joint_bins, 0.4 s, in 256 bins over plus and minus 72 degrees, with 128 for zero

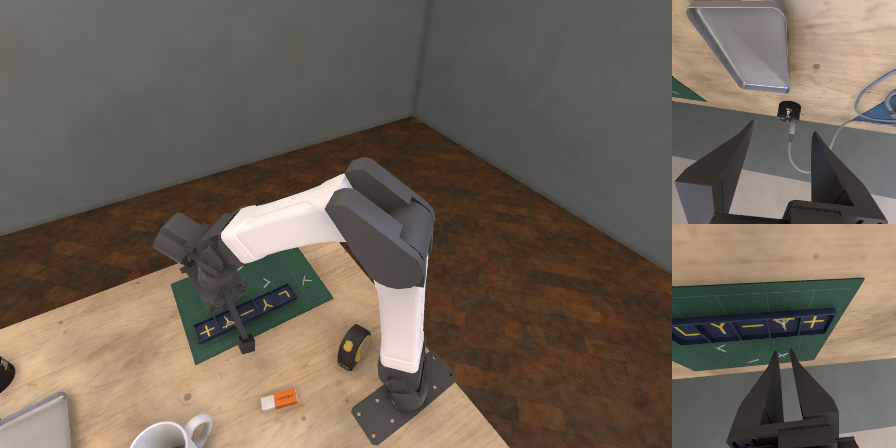R joints 37 8 114 30 106 26, 376 -98 55, 52 6 -85, -12 99 -1, 16. L joints -16 -34 134 41 69 -22, 307 325 129, 66 -18 -73, 24 97 -2, 75. Camera -91 -47 652, 61 -41 -67, -56 -83 0

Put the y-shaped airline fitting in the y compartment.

128 129 128 127 128 128 55 128 128 128 128 128 128 255
